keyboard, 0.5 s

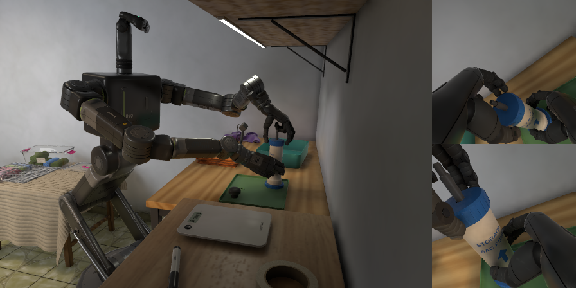R 227 361 1082, 55 56 62, 75 0 -66, 41, tips 15 17 124, 24 73 125, 6 72 125, -10 43 56, -22 42 51. L 232 251 1090, 0 100 -2, -95 1 30, 61, tips 15 -9 125, 24 -85 126, 6 -84 125, -10 -40 66, -22 -40 59. Base. Camera 437, 0 24 97, 100 -1 0

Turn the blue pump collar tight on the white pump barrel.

R> s1 x15 thumb -1 0 0 middle 1 1 1 L> s1 q3 x26 thumb 1 -19 -2 index -1 12 -1 middle 0 8 -2 ring 0 -1 -2 little 0 -1 -2
